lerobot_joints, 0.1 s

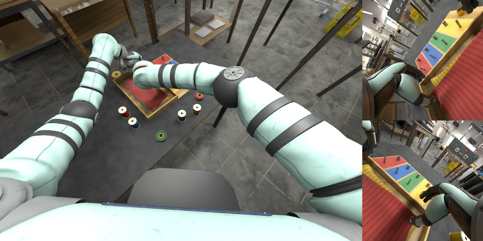R joints 94 -3 -91 48 82 -94 151, 568 119 83, 10 14 -98, 78 -63 -1, 49, tips 13 8 105, 18 70 105, 3 70 105. L joints 55 26 -3 55 62 -79 -18, 687 274 85, 10 15 -98, -78 63 2, 48, tips 13 -9 105, 18 -70 105, 3 -70 105. Torso joints 220. Base. Camera 143 6 582, 44 3 -90, 5 -100 -1
{"right_j1.pos": 94.1, "right_j2.pos": -3.2, "right_j3.pos": -91.4, "right_j4.pos": 48.3, "right_j5.pos": 82.3, "right_j6.pos": -94.3, "right_j7.pos": 151.2, "right_grip.pos": 60, "right_thumb_x.pos": 12.7, "right_thumb_y.pos": 8.5, "right_thumb_z.pos": 104.8, "right_index_x.pos": 17.9, "right_index_y.pos": 69.8, "right_index_z.pos": 105.4, "right_middle_x.pos": 3.4, "right_middle_y.pos": 69.6, "right_middle_z.pos": 105.1, "left_j1.pos": 55.5, "left_j2.pos": 25.6, "left_j3.pos": -2.6, "left_j4.pos": 55.1, "left_j5.pos": 61.7, "left_j6.pos": -79.3, "left_j7.pos": -17.9, "left_grip.pos": 60, "left_thumb_x.pos": 12.9, "left_thumb_y.pos": -8.8, "left_thumb_z.pos": 104.5, "left_index_x.pos": 17.8, "left_index_y.pos": -69.7, "left_index_z.pos": 105.2, "left_middle_x.pos": 3.4, "left_middle_y.pos": -70.0, "left_middle_z.pos": 105.0, "t1.pos": 219.9, "forward.pos": 0.0, "left.pos": 0.0, "turn_left.pos": 0.0}

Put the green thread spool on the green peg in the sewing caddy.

{"right_j1.pos": 96.1, "right_j2.pos": -1.5, "right_j3.pos": -88.6, "right_j4.pos": 52.0, "right_j5.pos": 85.7, "right_j6.pos": -97.6, "right_j7.pos": 152.5, "right_grip.pos": 60, "right_thumb_x.pos": 12.6, "right_thumb_y.pos": 8.6, "right_thumb_z.pos": 104.8, "right_index_x.pos": 17.8, "right_index_y.pos": 69.7, "right_index_z.pos": 105.4, "right_middle_x.pos": 3.7, "right_middle_y.pos": 69.1, "right_middle_z.pos": 104.9, "left_j1.pos": 56.3, "left_j2.pos": 26.7, "left_j3.pos": -2.6, "left_j4.pos": 58.0, "left_j5.pos": 62.8, "left_j6.pos": -85.0, "left_j7.pos": -13.9, "left_grip.pos": 60, "left_thumb_x.pos": 12.9, "left_thumb_y.pos": -8.9, "left_thumb_z.pos": 104.5, "left_index_x.pos": 17.8, "left_index_y.pos": -69.5, "left_index_z.pos": 105.2, "left_middle_x.pos": 3.5, "left_middle_y.pos": -70.2, "left_middle_z.pos": 105.1, "t1.pos": 219.9, "forward.pos": 0.1, "left.pos": -0.1, "turn_left.pos": 0.0}
